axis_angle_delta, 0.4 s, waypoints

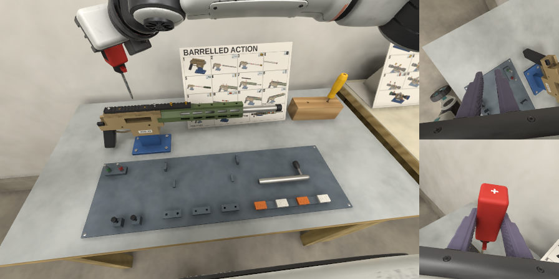R 580 171 1180, 69 57 -45, 64 -77 1, 42. L 352 400 1064, 31 0 -95, 89 -34 29, 22. Base. Head -6 51. Camera 146 -8 1344, 63 -7 -78, -10 -99 0

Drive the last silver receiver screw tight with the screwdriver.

right position: 0.0 -5.3 -1.3; rotation: 0.10 0.99 0.00 0.5; gripper: 3.2
left position: 0.0 0.0 0.0; rotation: 0.94 0.13 0.32 0.1
base: 0.0 0.0 0.0
